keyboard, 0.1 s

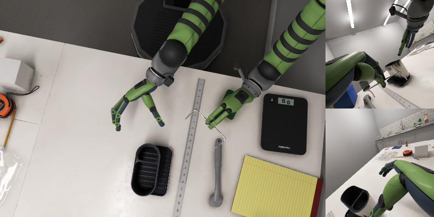R -63 860 115, 2 62 -78, -100 -5 -7, 118, tips 15 -28 141, 23 110 144, 6 111 144. L 172 897 129, -50 71 -50, 49 71 50, 0, tips 17 -35 146, 23 -50 144, 7 -50 144. Camera 1029, 1 98 19, 100 -1 0

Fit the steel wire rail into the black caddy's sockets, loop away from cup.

R> d8 f2 s6 e4 l1 L> d4 f2 s11 q1 thumb 0 1 1
